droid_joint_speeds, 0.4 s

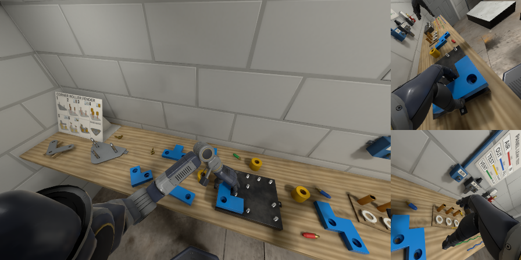R joints 105 42 -66 106 31 -63 7, 411 -567 201, 23 -25 -94, 82 -46 32, 96, tips 15 -12 123, 21 106 124, 4 106 125, -13 107 122, -28 104 102. L joints 16 31 -50 90 54 -86 -46, 406 -30 84, -4 -1 -100, -1 100 0, 48, tips 15 -15 124, 23 -78 125, 6 -78 125, -10 -43 56, -22 -41 51. Torso joints 667. Base. Head 17 42. Camera 113 22 685, 71 21 -67, 29 -96 0

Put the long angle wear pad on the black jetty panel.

[0.00, 0.00, 0.00, 0.00, 0.00, 0.00, 0.00, 0.00, 0.000, 0.000, 0.000, 0.000, 0.000, 0.000, 0.000, 0.000, 0.000, 0.000, 0.000, 0.000, 0.000, 0.000, 0.000, -0.03, 0.04, 0.00, -0.06, 0.01, 0.02, -0.03, 0.66, 0.000, 0.000, 0.000, 0.000, 0.000, 0.000, 0.000, 0.000, 0.000, 0.000, 0.000, 0.000, 0.000, 0.000, 0.000, 0.000, 0.000, 0.000, 0.000, 0.00, 0.00]
